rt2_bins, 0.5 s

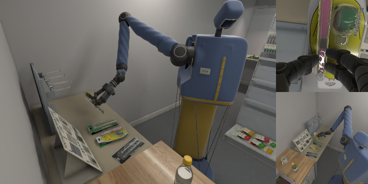R 379 -798 1034, 68 -51 -54, 58 82 -4, 9, tips 0 -16 176, 15 16 178, -15 15 178. Base. Camera 1246 -245 1582, -87 -23 -43, -26 96 2

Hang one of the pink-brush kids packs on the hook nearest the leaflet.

0 97 42 127 91 70 131 255 128 128 128 128 128 128 128 127 127 128 128 128
